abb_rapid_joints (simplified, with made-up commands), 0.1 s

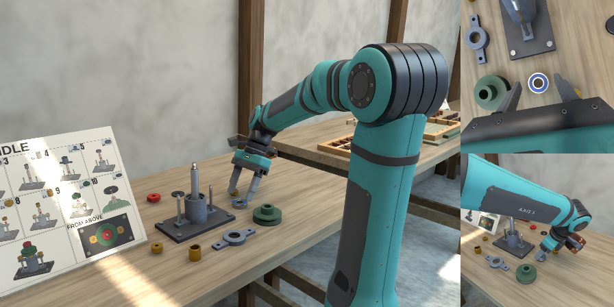R joints 17 -8 121 25 80 57, 506 -41 42, -7 45 -89, 99 15 0, 66. Base. Camera -325 541 489, 80 -52 -31, -55 -84 0
MoveAbsJ [17.1,-8.3,121.5,24.7,80.4,57.4], v10, fine, tool0;
g_MoveTo 65.8;
Set_base [0.0,0.0,0.0];

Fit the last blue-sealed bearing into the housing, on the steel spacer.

MoveAbsJ [17.2,-7.7,123.1,24.9,78.3,56.6], v100, fine, tool0;
Set_base [-0.1,0.1,0.0];
